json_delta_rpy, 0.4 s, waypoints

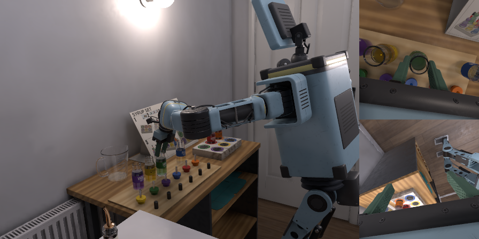R 313 -393 1096, 2 25 -97, -100 8 0, 110. L 507 410 980, 32 4 -94, 13 -99 0, 37. Base. Camera -428 1278 1470, 66 -71 -26, -74 -67 -5

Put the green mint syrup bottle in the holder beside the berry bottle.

{"right": {"position": {"x": -0.3, "y": -0.2, "z": 0.1}, "rotation": {"roll": 0.2, "pitch": 0.0, "yaw": -0.2}}, "left": {"position": {"x": -0.5, "y": -0.2, "z": 7.9}, "rotation": {"roll": -0.6, "pitch": 0.2, "yaw": 0.2}, "grip": 0.24}, "base": {"forward": 0.0, "left": 0.3, "turn_left": 0.0}}
